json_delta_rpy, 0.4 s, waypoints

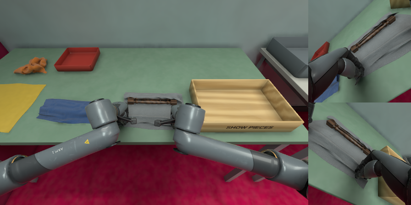R 461 -85 17, -1 1 -100, 100 -5 -1, 0, tips 16 40 125, 24 53 126, 6 52 125, -13 48 121. L 478 129 17, 0 -1 -100, -100 4 0, 0, tips 16 -41 124, 24 -49 124, 6 -49 125, -13 -47 121. Base. Head 0 49. Camera 126 0 536, 66 0 -75, 0 -100 0

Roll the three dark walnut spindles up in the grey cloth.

{"right": {"position": {"x": 4.0, "y": -0.1, "z": -3.2}, "rotation": {"roll": -0.1, "pitch": 0.1, "yaw": -0.1}, "grip": 0.01, "thumb": {"thumb_x": 1.9, "thumb_y": 17.0, "thumb_z": -5.0}, "index": {"index_x": -1.2, "index_y": -9.9, "index_z": -2.9}, "middle": {"middle_x": 0.0, "middle_y": -4.1, "middle_z": -1.9}, "ring": {"ring_x": -0.5, "ring_y": -0.1, "ring_z": 0.0}}, "left": {"position": {"x": 3.4, "y": 1.1, "z": -4.1}, "rotation": {"roll": 0.1, "pitch": 0.2, "yaw": 0.0}, "thumb": {"thumb_x": 2.3, "thumb_y": -13.4, "thumb_z": -4.3}, "index": {"index_x": -0.9, "index_y": 6.0, "index_z": -2.4}, "middle": {"middle_x": 0.0, "middle_y": 3.5, "middle_z": -1.9}, "ring": {"ring_x": -0.1, "ring_y": 0.1, "ring_z": 0.0}}, "head": {"pan": 0.1, "tilt": -0.1}}
